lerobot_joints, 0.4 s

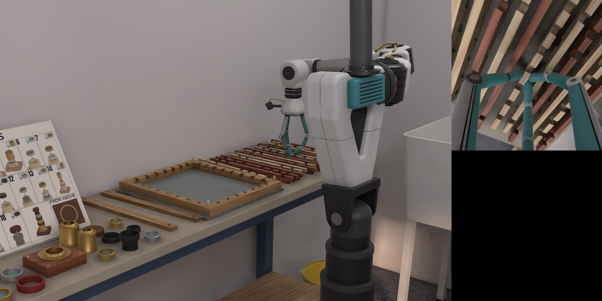R joints 98 71 -104 77 -87 80 -86, 546 -495 25, 0 0 -100, 2 -100 0, 8, tips 0 -13 199, 5 7 198, -6 7 197. Torso joints 308. Base. Camera -865 1458 689, 64 -72 -26, -75 -66 0
{"j1.pos": 98.1, "j2.pos": 70.9, "j3.pos": -104.2, "j4.pos": 76.7, "j5.pos": -86.6, "j6.pos": 79.9, "j7.pos": -85.7, "grip.pos": 4, "thumb_x.pos": 0.0, "thumb_y.pos": -13.3, "thumb_z.pos": 199.1, "index_x.pos": 5.2, "index_y.pos": 6.7, "index_z.pos": 197.6, "middle_x.pos": -6.2, "middle_y.pos": 6.7, "middle_z.pos": 197.2, "t1.pos": 307.7, "forward.pos": 0.0, "left.pos": 0.0, "turn_left.pos": 0.0}

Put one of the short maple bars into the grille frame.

{"j1.pos": 102.3, "j2.pos": 71.1, "j3.pos": -107.1, "j4.pos": 77.2, "j5.pos": -85.6, "j6.pos": 81.3, "j7.pos": -85.5, "grip.pos": 0, "thumb_x.pos": 0.0, "thumb_y.pos": -1.1, "thumb_z.pos": 194.8, "index_x.pos": -1.8, "index_y.pos": -2.2, "index_z.pos": 193.6, "middle_x.pos": 0.3, "middle_y.pos": -0.2, "middle_z.pos": 194.5, "t1.pos": 306.7, "forward.pos": 0.0, "left.pos": -0.2, "turn_left.pos": 0.0}
